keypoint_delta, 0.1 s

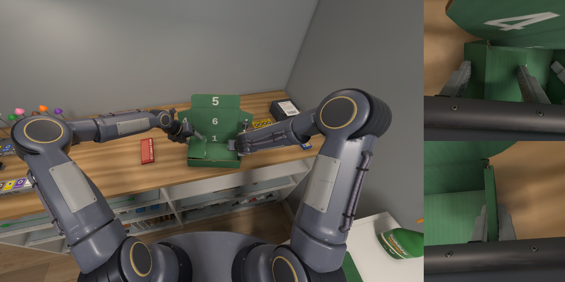R 128 647 499, 2 83 56, 100 0 -4, 9. L -85 610 515, 50 83 25, 86 -50 -4, 63. Base. Head 0 50. Camera 673, 0 77 64, 100 0 0

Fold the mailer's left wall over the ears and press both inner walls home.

R501509499507495505490495506 L532498497452541503448502503 B500500500
